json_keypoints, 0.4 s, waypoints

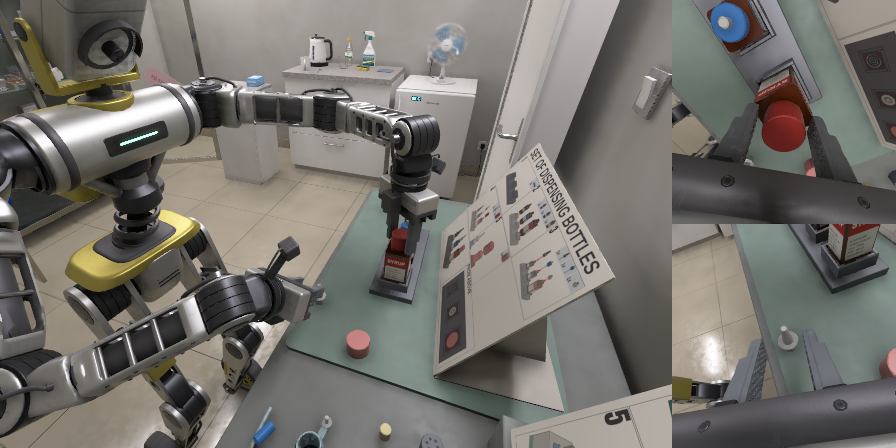R 445 20 82, 3 82 -57, 100 -4 0, 36. L 564 176 131, 0 0 -100, 83 -56 0, 49. Camera 700 -344 525, -39 73 -56, 88 47 0
{"right": {"points": [440.8, -78.8, 150.0, 416.6, 20.9, 81.8, 472.6, 18.8, 81.9]}, "left": {"points": [564.4, 175.8, 251.3, 592.9, 156.5, 131.4, 536.1, 194.6, 131.3]}}

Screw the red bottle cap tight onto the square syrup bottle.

{"right": {"points": [440.7, -78.6, 149.4, 416.4, 21.0, 81.1, 472.5, 18.9, 81.1]}, "left": {"points": [564.4, 175.6, 250.6, 578.2, 174.8, 130.6, 551.1, 176.2, 130.5]}}
